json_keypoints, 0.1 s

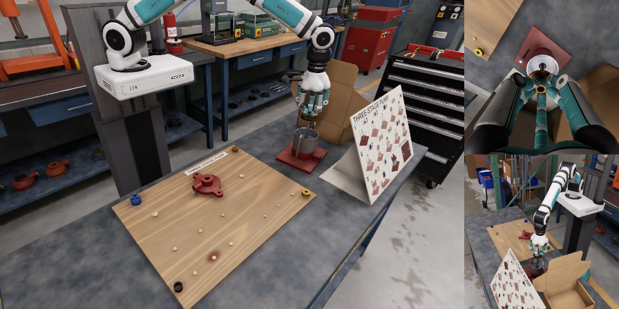R 616 396 206, 3 1 -100, 18 98 2, 16, tips 0 -15 146, 13 -4 146, 9 12 146, -11 15 146, -17 -6 146. Base. Camera 1030 -377 609, -59 56 -59, 68 73 1
{"arm": {"points": [612.4, 394.7, 326.2, 612.6, 378.4, 205.9, 619.0, 414.2, 206.6], "thumb": [0.0, -15.1, 146.4], "index": [13.1, -4.1, 146.3], "middle": [9.0, 12.5, 146.1], "ring": [-10.7, 14.6, 146.4], "little": [-17.4, -5.5, 146.0]}, "base": [0.0, 0.0, 0.000]}

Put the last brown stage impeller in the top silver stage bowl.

{"arm": {"points": [619.1, 405.8, 323.3, 617.6, 394.8, 203.3, 621.2, 416.3, 203.3], "thumb": [0.0, -2.3, 139.6], "index": [-4.1, 1.4, 135.8], "middle": [-1.0, -0.7, 137.0], "ring": [1.1, -1.3, 135.5], "little": [-0.4, 0.1, 135.8]}, "base": [0.1, 0.0, 0.000]}
